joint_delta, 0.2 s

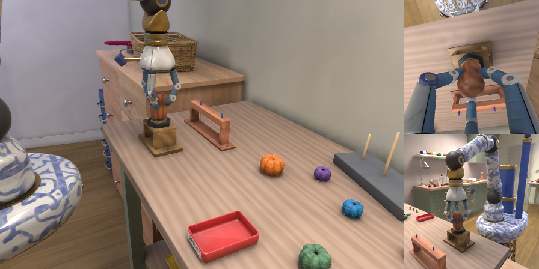R joints 2 8 2 108 0 64 -46, 450 4 129, 0 1 -100, 69 72 1, 30, tips 0 -23 146, 19 11 146, -20 11 146. Torso joints 458. Base. Camera 135 -683 391, 50 75 -43, 84 -54 3

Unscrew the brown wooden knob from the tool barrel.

R520501523497495504220485t500511495i485490492m515491492 B500500500
